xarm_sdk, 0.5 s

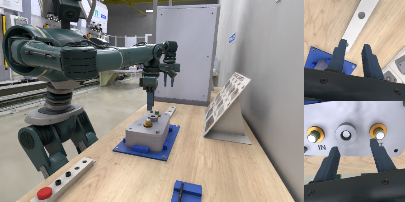R 455 -47 144, 0 0 -100, 17 -98 0, 52. L 461 288 184, 1 0 -100, 97 26 1, 28. Base. Camera 655 -733 338, -27 93 -24, 96 28 3
right.set_servo_cartesian([454.6, -47.0, 143.8, -179.8, -0.3, 10.0])
right.set_gripper_position(405)
left.set_servo_cartesian([460.9, 288.2, 184.5, 179.5, 0.1, 105.0])
left.set_gripper_position(213)
base.move(0.0, 0.0, 0.0)

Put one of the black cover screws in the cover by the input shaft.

right.set_servo_cartesian([425.5, -128.5, 144.1, -179.9, -0.5, 29.2])
right.set_gripper_position(173)
left.set_servo_cartesian([461.0, 288.2, 184.7, 179.5, 0.1, 105.0])
base.move(-0.1, 0.2, 0.0)
